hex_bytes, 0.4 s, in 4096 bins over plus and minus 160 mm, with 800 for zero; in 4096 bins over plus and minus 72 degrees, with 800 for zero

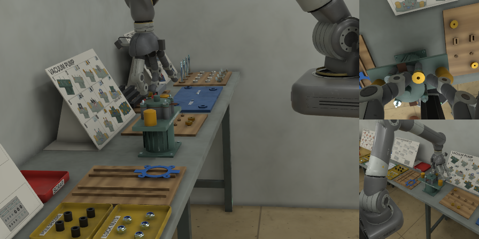R -115 352 1608, 0 100 -1, 44 0 90, 27, tips 0 -26 176, 30 122 160, 0 24 178, -30 121 161. Base. Camera 541, -2 27 96, 100 6 0

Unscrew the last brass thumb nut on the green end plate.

7FD7FE811805807D4ED828008268048008008008007D9800800800800800800800
